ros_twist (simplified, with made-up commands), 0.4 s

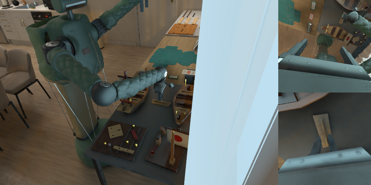R 691 2 55, 0 0 -100, 0 -100 0, 24. L 523 199 623, 0 0 -100, 14 -99 0, 110. Camera 1043 -1044 907, -36 73 -58, 92 39 -8

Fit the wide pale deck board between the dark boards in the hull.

right_twist: {linear: {x: 0.001, y: 0.000, z: -0.018}, angular: {x: 0.00, y: 0.00, z: 0.00}}
right_gripper: {position: 0.024}
left_twist: {linear: {x: 0.000, y: 0.001, z: 0.000}, angular: {x: 0.00, y: 0.00, z: 0.00}}
left_gripper: {position: 0.110}
